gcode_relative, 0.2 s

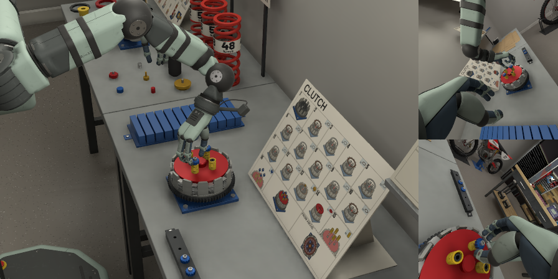R 472 -261 129, 0 0 -100, -91 -41 0, 29, tips 12 19 104, 20 60 106, 5 60 105, -9 34 52. L 458 31 253, -5 -26 -97, -51 84 -20, 29, tips 13 -18 105, 20 -60 105, 5 -60 106, -8 -34 55. Base. Camera 95 -1469 1054, 27 78 -57, 94 -33 -1

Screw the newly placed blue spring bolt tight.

T1 G91 G1 X-0.8 Y-0.1 Z0.6 A-0.3 B-0.2 C24.9 S28.6
T1 M100 (ring) 0.0 0.1 1.3
T2 G91 G1 X-0.1 Y0.4 Z0.0 A0.0 B0.0 C0.0 S29.0
